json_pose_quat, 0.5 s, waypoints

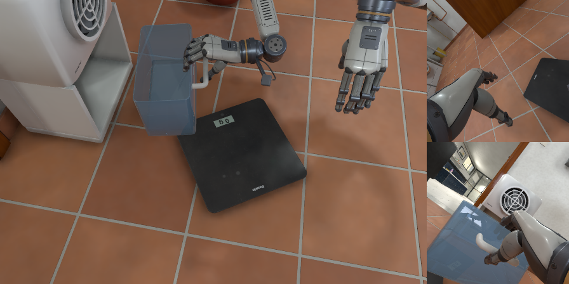R 280 -282 215, 18 -73 -66, 16 -64 76, 47, tips 15 -5 124, 20 61 124, 4 52 123, -12 58 120, -28 70 109. L 371 72 339, 0 0 -100, -100 0 0, 96, tips 15 12 123, 21 -106 124, 4 -106 125, -13 -107 122, -28 -104 102. Camera 893 -107 920, -50 -9 -86, -18 98 0
{"right": {"position": [0.280, -0.282, 0.215], "rotation": [0.412, 0.903, 0.110, 0.050], "gripper": 0.047, "thumb": [0.015, -0.005, 0.124], "index": [0.020, 0.061, 0.124], "middle": [0.004, 0.052, 0.123], "ring": [-0.012, 0.058, 0.120], "little": [-0.028, 0.070, 0.109]}, "left": {"position": [0.371, 0.072, 0.339], "rotation": [0.000, -0.707, 0.707, 0.000], "gripper": 0.096, "thumb": [0.015, 0.012, 0.123], "index": [0.021, -0.106, 0.124], "middle": [0.004, -0.106, 0.125], "ring": [-0.013, -0.107, 0.122], "little": [-0.028, -0.104, 0.102]}}

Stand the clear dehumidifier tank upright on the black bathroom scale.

{"right": {"position": [0.289, -0.201, 0.220], "rotation": [0.407, 0.863, 0.268, 0.131], "gripper": 0.032, "thumb": [0.012, 0.042, 0.123], "index": [0.020, 0.043, 0.118], "middle": [0.004, 0.045, 0.120], "ring": [-0.011, 0.054, 0.119], "little": [-0.026, 0.066, 0.109]}, "left": {"position": [0.371, 0.072, 0.340]}}
